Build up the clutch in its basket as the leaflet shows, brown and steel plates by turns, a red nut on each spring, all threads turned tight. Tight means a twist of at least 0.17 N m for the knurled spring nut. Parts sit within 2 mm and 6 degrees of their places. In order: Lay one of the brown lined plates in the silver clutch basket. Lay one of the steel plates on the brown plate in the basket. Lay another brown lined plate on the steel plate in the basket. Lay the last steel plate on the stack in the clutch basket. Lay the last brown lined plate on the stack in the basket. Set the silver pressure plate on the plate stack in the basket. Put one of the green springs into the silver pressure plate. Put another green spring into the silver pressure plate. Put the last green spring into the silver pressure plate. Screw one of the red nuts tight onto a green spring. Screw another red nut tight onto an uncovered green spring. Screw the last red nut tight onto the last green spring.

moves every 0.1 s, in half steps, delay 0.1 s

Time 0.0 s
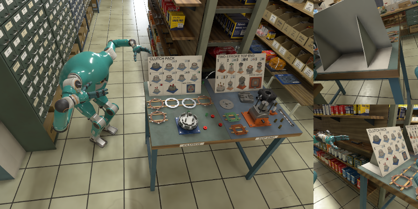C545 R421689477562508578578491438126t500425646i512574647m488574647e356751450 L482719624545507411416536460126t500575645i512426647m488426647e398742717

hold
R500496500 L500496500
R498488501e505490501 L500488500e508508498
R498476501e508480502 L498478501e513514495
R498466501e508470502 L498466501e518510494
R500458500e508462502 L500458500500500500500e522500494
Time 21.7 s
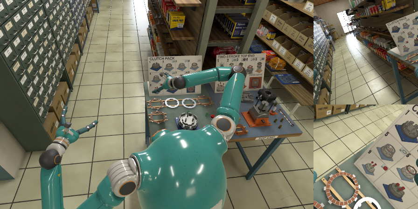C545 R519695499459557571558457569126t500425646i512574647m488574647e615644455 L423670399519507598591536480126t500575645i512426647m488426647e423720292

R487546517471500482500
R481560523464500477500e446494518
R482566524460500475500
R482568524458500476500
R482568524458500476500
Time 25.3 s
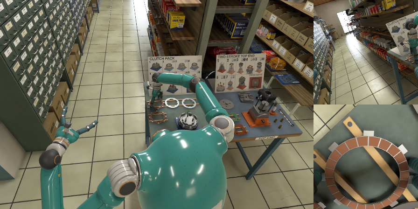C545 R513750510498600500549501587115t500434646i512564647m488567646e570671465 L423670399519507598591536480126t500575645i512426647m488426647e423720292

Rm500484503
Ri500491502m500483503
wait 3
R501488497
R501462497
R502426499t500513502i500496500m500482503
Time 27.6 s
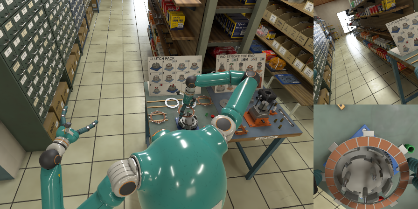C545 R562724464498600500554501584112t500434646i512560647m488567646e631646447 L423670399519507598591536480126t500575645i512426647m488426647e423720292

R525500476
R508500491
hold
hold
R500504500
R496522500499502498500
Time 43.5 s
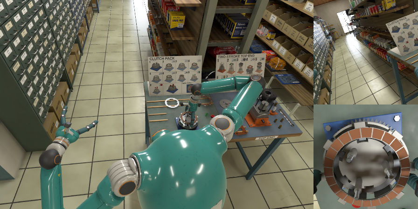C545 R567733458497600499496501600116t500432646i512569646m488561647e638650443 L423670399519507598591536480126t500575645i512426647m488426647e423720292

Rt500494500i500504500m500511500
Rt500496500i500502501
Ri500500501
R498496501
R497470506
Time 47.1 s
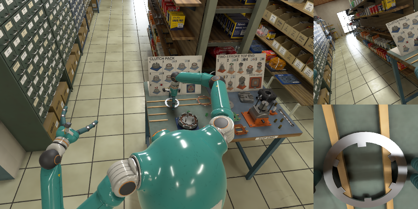C545 R544750513497600500497500600116t500433646i512566646m488567646e598668465 L423670399519507598591536480126t500575645i512426647m488426647e423720292

R502504499t500510500i500494500m500488500
Rt500500501i500499501m500498501
Ri500495501m500495501
Rt500506502i500490501m500491502
Rt500512502i500487501m500488502
Ri500489501
Rt500515501i500487501m500486501
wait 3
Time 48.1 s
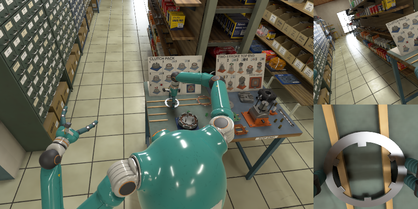C545 R544750513497600501496499600102t500439646i512557646m488558646e598668465 L423670399519507598591536480126t500575645i512426647m488426647e423720292

R502480499
R502452496e505470497
R503418494e514450492
R507406480
R520418454497498499500
R530438432
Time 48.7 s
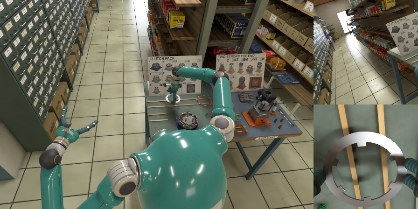C545 R545735511497600500496500600101t500439646i512557646m488557646e601659464 L423670399519507598591536480126t500575645i512426647m488426647e423720292

R537458416500498500500
R539474408500498500500
R542484404e568474463
R539486403e563476461
R540488402497498499500e564484458
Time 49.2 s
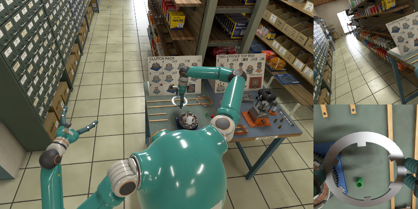C545 R554724488497600500494500600101t500439646i512557646m488557646e620650455 L423670399519507598591536480126t500575645i512426647m488426647e423720292

R540488402e558486457
R539490408
R536496414
R527510438497498499500
R513516467
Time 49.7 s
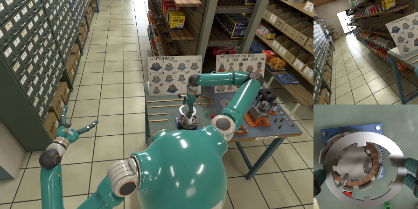C545 R565722463497600500494500600101t500439646i512557646m488557646e636647444 L423670399519507598591536480126t500575645i512426647m488426647e423720292

R505514488
hold
hold
hold
R500522500502500499500
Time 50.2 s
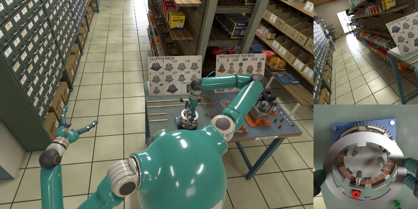C545 R566724459497600499493501600101t500439646i512557647m488557646e638648442 L423670399519507598591536480126t500575645i512426647m488426647e423720292

R500542500503500501500t500511501i500490501m500491501
R502544499t500504500i500497500m500497500
R502530499t500499500i500501500m500501500
R500516500t500498500i500502500m500502500
Rt500497500i500503500m500503500
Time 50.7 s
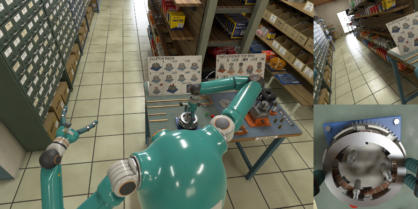C545 R567733459497600500493500600104t500437645i512558646m488558646e637650444 L423670399519507598591536480126t500575645i512426647m488426647e423720292

Rt500497500i500504500m500504500
Rt500494500i500509500m500509500
R500500500t500496500
hold
hold
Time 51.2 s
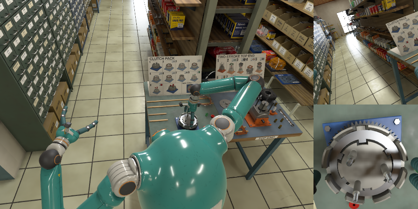C545 R566733459497600500493500600120t500430645i512568646m488568646e637650444 L423670399519507598591536480126t500575645i512426647m488426647e423720292

hold
R503472505
R509444516502502499500t500497500i500503500m500503500
R524444542502506499500t500495500i500506500m500506500
R538464570499508498500t500495500
R547482586499510498500
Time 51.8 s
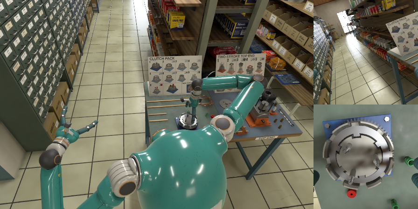C545 R569724463497600501495499600126t500427645i512571646m488572646e639648441 L423670399519507598591536480126t500575645i512426647m488426647e423720292

R552496590499510498500
R552502590499508498500
R551502588501508497500e492500509
R551502591502510499500e488500511
R551500591502510499500e482502517
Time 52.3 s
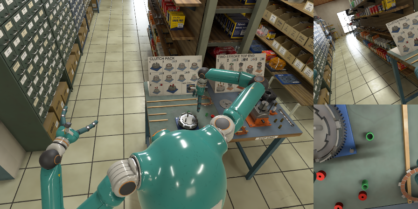C545 R583722487499600500503500600126t500424645i512574646m488574646e640649441 L423670399519507598591536480126t500575645i512426647m488426647e423720292

R551504588501510497500
R549502589501510497500
R549508589502510499500
R547516586502508499500
R540542569501508497500
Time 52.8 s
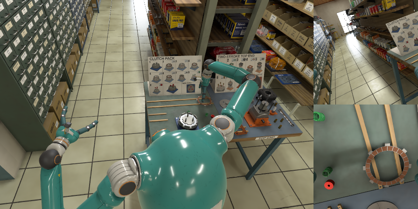C545 R597723511499600500512500599126t500424645i512574646m488574646e633652448 L423670399519507598591536480126t500575645i512426647m488426647e423720292

R529564550501508497500
R515566526502506499500
R502552508502504499500
R500528500
R499510498502502499500
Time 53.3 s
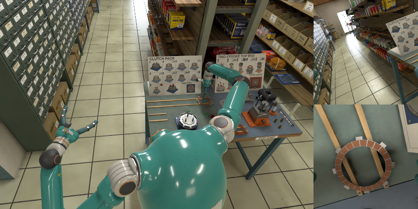C545 R603737523500600500518500598126t500425645i512574646m488574646e626660454 L423670399519507598591536480126t500575645i512426647m488426647e423720292

hold
R500500500
R504502500
R516518495499500503500
R528534488500500504500e517506493
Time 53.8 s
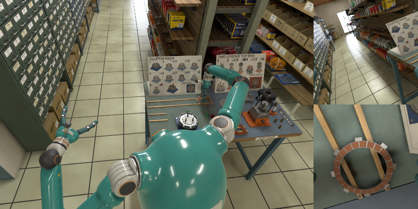C545 R603738523501600500519499598126t500425645i512574646m488574646e626661454 L423670399519507598591536480126t500575645i512426647m488426647e423720292

R528546488500500504500e515510494
R518548492500500504500e508516498
R510540497
R502524499
R500514500
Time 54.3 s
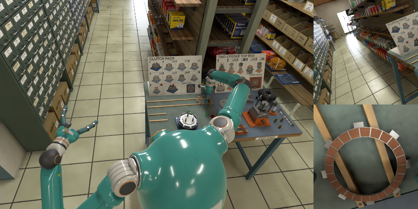C545 R609749520497600500519500598126t500425645i512574646m488574646e629664453 L423669399519507598591536480126t500575645i512426647m488426647e423720292

hold
hold
Rt500505500i500495500m500495500
R500502500t500513500i500487500m500487500
Rt500513500i500487500m500487500
